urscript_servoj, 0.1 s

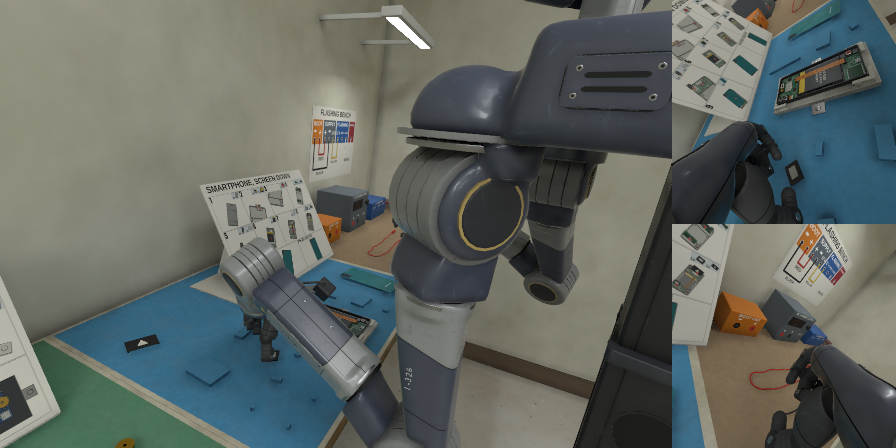R joints 86 34 -82 120 4 -74 41, 482 -359 120, 32 -12 -94, 82 -46 33, 22, tips 17 21 106, 17 72 108, 6 44 75, -10 40 66, -21 39 60. L joints 60 3 -46 117 34 -96 -49, 386 185 22, 0 0 -100, -70 71 0, 22, tips 17 -21 106, 17 -72 108, 6 -43 74, -10 -40 66, -21 -39 59. Torso joints 567. Base. Camera -62 542 434, 64 -72 -28, -73 -68 8
servoj([1.5004, 0.6001, -1.4275, 2.0950, 0.0687, -1.2891, 0.7158]) # right
rq_move(197) # right
set_thumb([0.017, 0.021, 0.106]) # right
set_index([0.017, 0.072, 0.108]) # right
set_middle([0.006, 0.044, 0.075]) # right
set_ring([-0.010, 0.040, 0.066]) # right
set_little([-0.021, 0.039, 0.060]) # right
servoj([1.0474, 0.0549, -0.7954, 2.0354, 0.5879, -1.6793, -0.8515]) # left
rq_move(197) # left
set_thumb([0.017, -0.021, 0.106]) # left
set_index([0.017, -0.072, 0.108]) # left
set_middle([0.006, -0.043, 0.074]) # left
set_ring([-0.010, -0.040, 0.066]) # left
set_little([-0.021, -0.039, 0.059]) # left
set_torso([0.567])
set_base([0.000, 0.000, 0.0000])

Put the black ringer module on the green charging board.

servoj([1.0443, 0.0500, -0.7975, 2.0304, 0.5816, -1.6703, -0.8537]) # left
rq_move(195) # left
set_thumb([0.016, -0.021, 0.106]) # left
set_index([0.016, -0.072, 0.108]) # left
set_middle([0.007, -0.043, 0.075]) # left
set_ring([-0.010, -0.041, 0.066]) # left
set_little([-0.021, -0.040, 0.060]) # left
